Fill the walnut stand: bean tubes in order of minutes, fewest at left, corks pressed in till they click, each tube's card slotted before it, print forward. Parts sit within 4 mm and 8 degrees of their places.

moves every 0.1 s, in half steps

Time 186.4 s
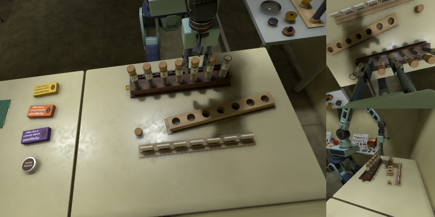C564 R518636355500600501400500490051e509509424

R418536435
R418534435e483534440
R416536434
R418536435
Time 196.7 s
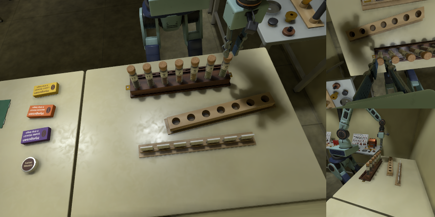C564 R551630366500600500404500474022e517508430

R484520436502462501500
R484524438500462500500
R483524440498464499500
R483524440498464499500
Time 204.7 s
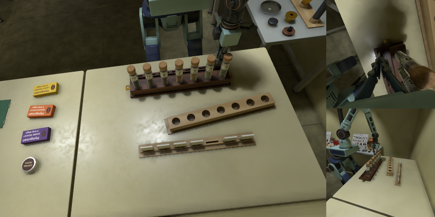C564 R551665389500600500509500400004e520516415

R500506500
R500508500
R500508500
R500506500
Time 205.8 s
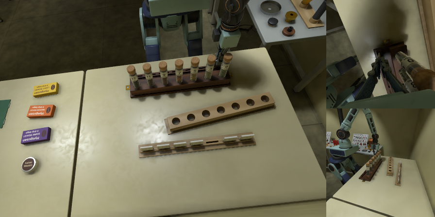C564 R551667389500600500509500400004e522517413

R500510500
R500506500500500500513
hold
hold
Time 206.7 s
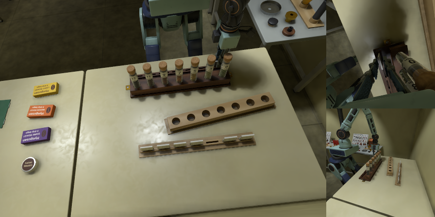C564 R551668389500600500509500400019e522518413

R498442499
R497420497
R494404492
R490396484
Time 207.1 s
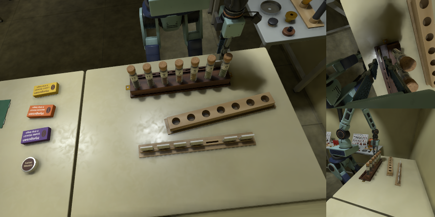C564 R551654388500600500510500401023e513510424

R482400471
R471414458
R459440437
R449464421
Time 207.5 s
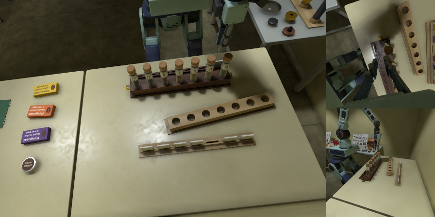C564 R546633381500600499510499401023e507505434

R442486411
R438500410500502500500
R440510410
R440518410e489526440
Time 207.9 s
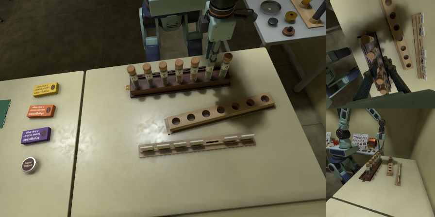C564 R531631359500600500509500400023e503509424

R442524411
R443528413
R443532415
R441534413
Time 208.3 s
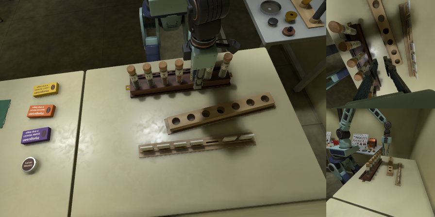C564 R518637340500600501509501400023e499517410

R444534416
R444536416
R443536415
R443534413
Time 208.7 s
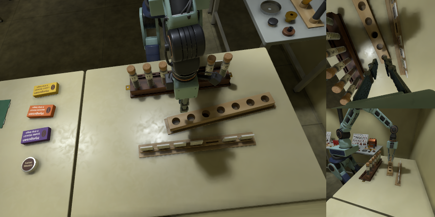C564 R506645322500600501509501400023e494529396

R443534413
R444534416
R448536419
R454538427
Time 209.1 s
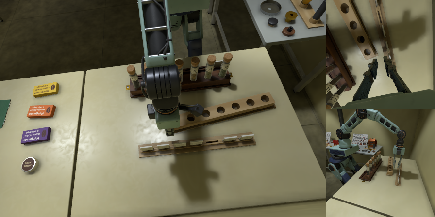C564 R493653304500600501509501400023e489547383

R466540448
R478538468
R492524485
R499512496
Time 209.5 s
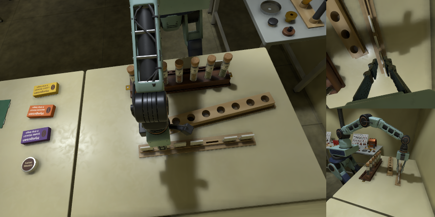C564 R488660296500600501509501400023e488559378

R501504498
hold
hold
hold
R500510500
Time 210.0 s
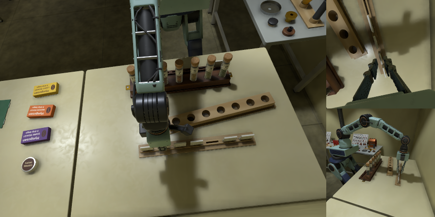C564 R488661296500600500509500400023e488559378

R500522500
R500536500
R500538500
R500530500
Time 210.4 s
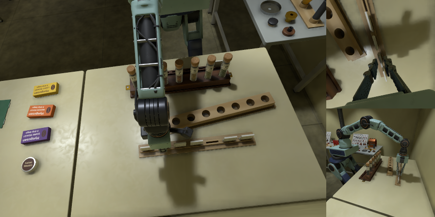C564 R488667296500600500509500400023e488562377

R500518500
R500508500
hold
hold
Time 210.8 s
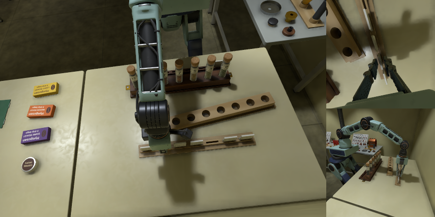C564 R488670296500600500509500400023e488564376

R500500500500500500477
hold
hold
hold
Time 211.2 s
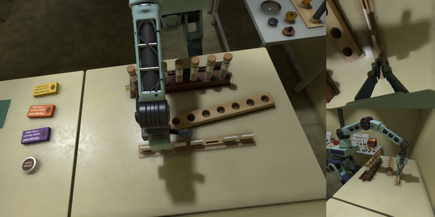C564 R488670296500600500509500400004e488564376

hold
hold
hold
hold
R500486500
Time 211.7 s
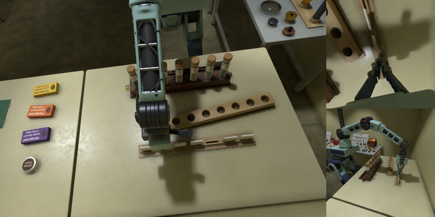C564 R488670296500600500509500400004e488564376

R500468500
R503442505
R507426517
R522428544
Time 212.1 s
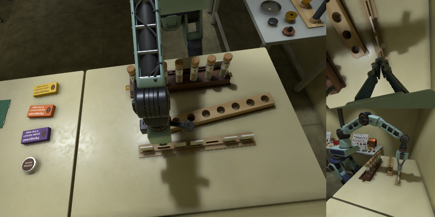C564 R489657298500600499509499400004e488555379

R535442569
R544454583
R544460587
R546462589
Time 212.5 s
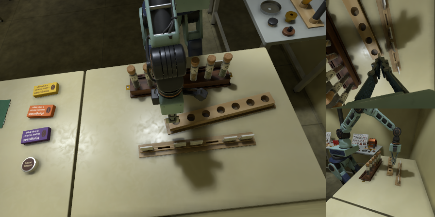C564 R497648314499600499509499400004e491534392

R547462590
R549462593
R546462589
R546462588
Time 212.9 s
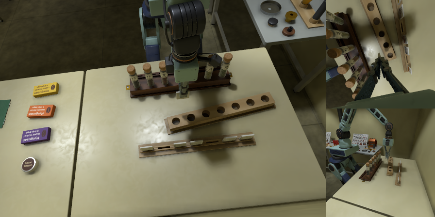C564 R509638336500600499509499400004e495519406

R547462590
R547462590
R546462588
R547466590
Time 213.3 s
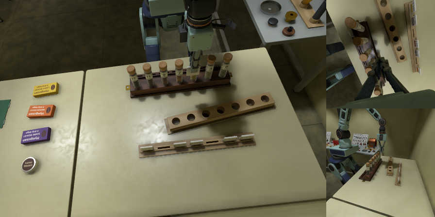C564 R519630356500600499509499400004e499509423

R551472593
R551486593
R549502591
R544532583
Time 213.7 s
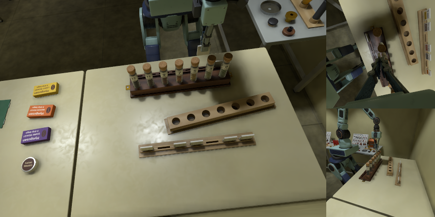C564 R530628376499600499509499400004e503503439

R537562570
R526586546
R516598530
R511600520
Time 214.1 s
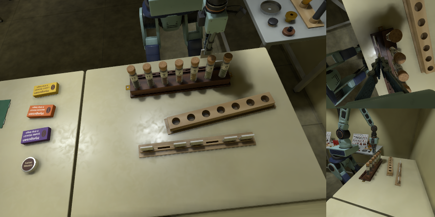C564 R535648385500600500509501400004e506506431

R506590514
R503574509
R503556505
R502530501
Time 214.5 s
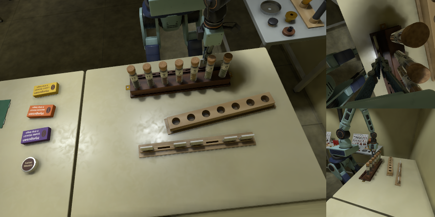C564 R536662387500600500509500400004e511512418

R500512500
hold
hold
R501500498
hold
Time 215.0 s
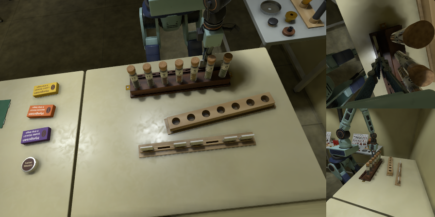C564 R536663387500600500509500400004e512513416

hold
hold
R498504499
R498506499
R500508500
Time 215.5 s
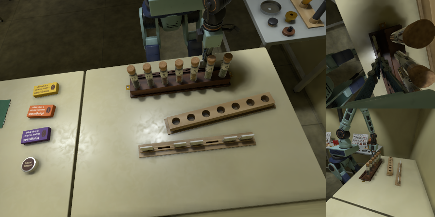C564 R536664387500600500509500400004e512514416

R500508500
R500508500
R500506500
R500506500
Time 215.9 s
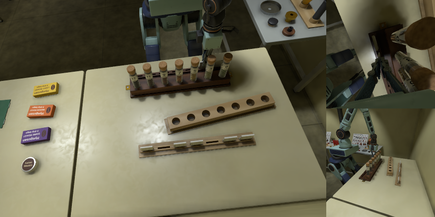C564 R536666387500600500509500400004e513515414

R500506500
hold
hold
hold
R500504500
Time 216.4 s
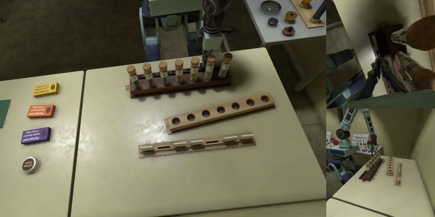C564 R536666387500600500509500400004e513515414

R500510500
R500510500
R501506498500500500513
hold
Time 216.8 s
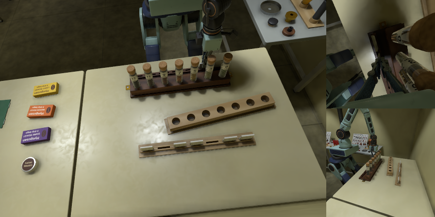C564 R536668387500600500509500400004e514516412

hold
hold
hold
hold
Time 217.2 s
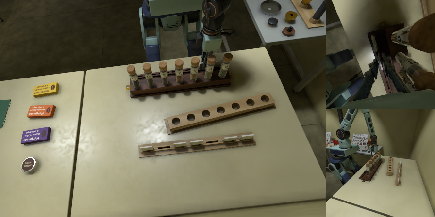C564 R536668387500600500509500400019e514516412

R499486502
R499466502500500500504
R501438498
R502416494
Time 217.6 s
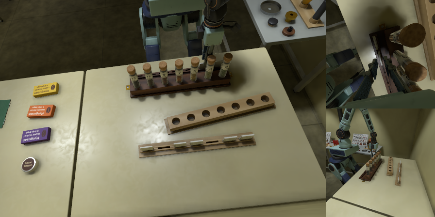C564 R536661387500600500509500400023e510512418

R505400491
R507394485
R510398476
R515406459
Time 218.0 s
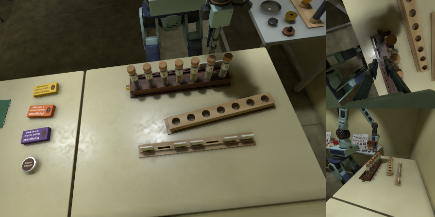C564 R537638383500600499509499400023e505504436

R525432434
R532460411
R535494400
R537514394
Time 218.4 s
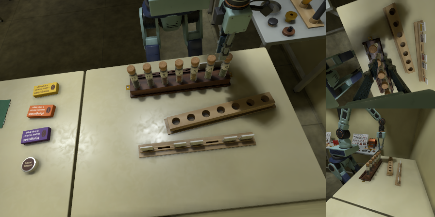C564 R543629366500600500509500400023e506507427

R536530398
R535536400
R537542402
R535546402
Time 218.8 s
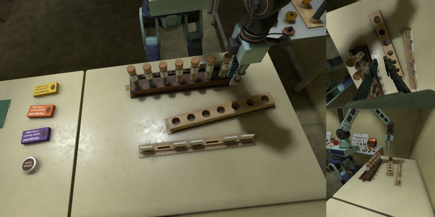C564 R552637342500600501509501400023e510519407

R535548402
R534546404
R535548402
R534548404
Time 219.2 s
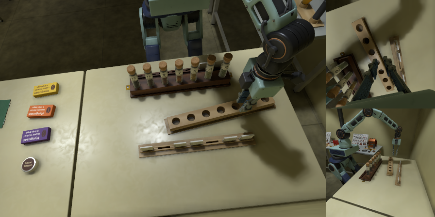C564 R559647321500600501509501400023e517537390

R533548406
R533550414
R524550436
R515546459
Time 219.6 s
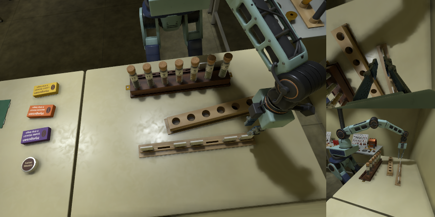C564 R564657305500600501509501400023e525561380

R507530477
R503518490
hold
hold
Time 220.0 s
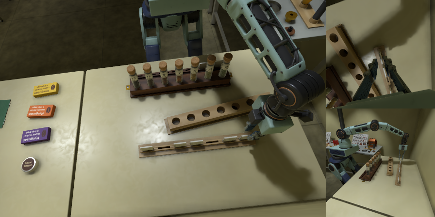C564 R565661303500600500509500400023e527567378

hold
hold
hold
R500512500
R503522499
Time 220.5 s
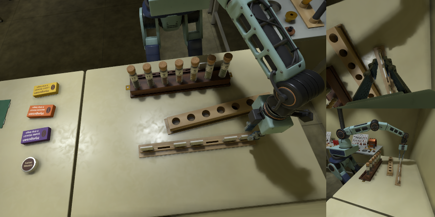C564 R565661303500600500509500400023e527567378

R503534499
R501536498
R500530500
R500518500
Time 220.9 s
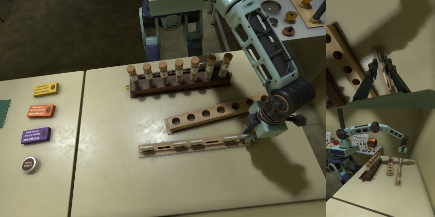C564 R565669303500600500509500400023e528571377

R500508500
hold
hold
R500500500500500500477
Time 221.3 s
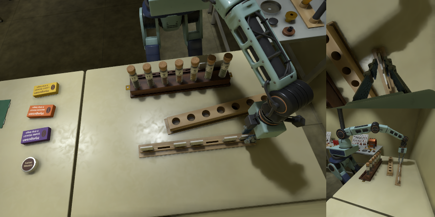C564 R565670303500600500509500400023e528572377

hold
hold
hold
hold
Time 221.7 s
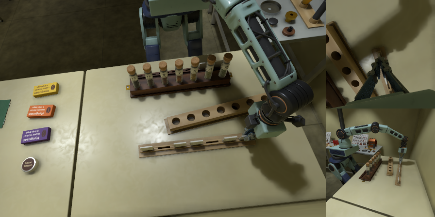C564 R565670303500600500509500400004e528572377

hold
hold
hold
R500484500
R500466500
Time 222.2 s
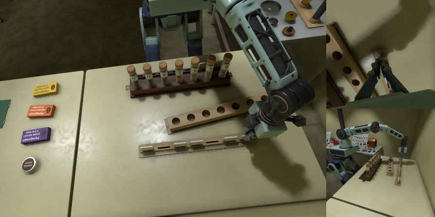C564 R565668303500600500509500400004e528571377

R496440507
R490424520
R476426545
R462440570
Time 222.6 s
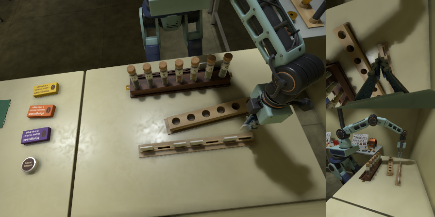C564 R562653310500600499509499400004e523555381

R453452584
R449456589
R449458591
R451456590
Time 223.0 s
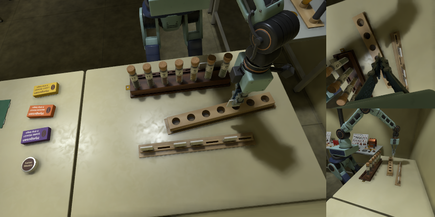C564 R551643329500600499509499400004e513532394

R451458590
R451458590
R451456592
R451456592
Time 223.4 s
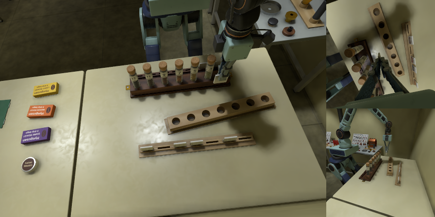C564 R540633349500600499509499400004e506516411

R451460590
R449466591
R448476593
R451492590
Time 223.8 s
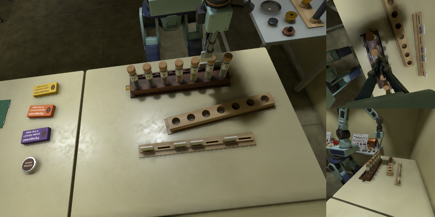C564 R529627369500600499509499400004e502505432

R456524583
R462558570
R469586551
R479598535
